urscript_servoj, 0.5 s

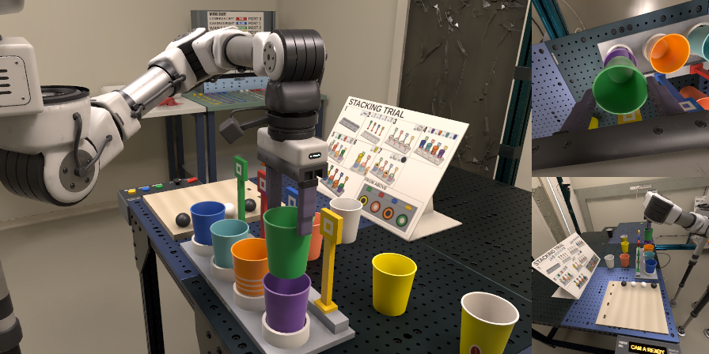R joints -35 110 72 127 63 92 84, 528 -195 222, 0 0 -100, 0 100 0, 71. Torso joints 607. Base. Camera 214 -676 492, 47 81 -35, 87 -49 1
servoj([-0.6134, 1.9135, 1.2530, 2.2222, 1.1039, 1.6037, 1.4719])
rq_move(90)
set_torso([0.607])
set_base([0.000, 0.000, 0.0000])

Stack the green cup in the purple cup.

servoj([-0.6106, 1.9001, 1.2810, 2.2394, 1.1316, 1.5833, 1.4632])
rq_move(94)
set_base([0.000, 0.000, 0.0004])
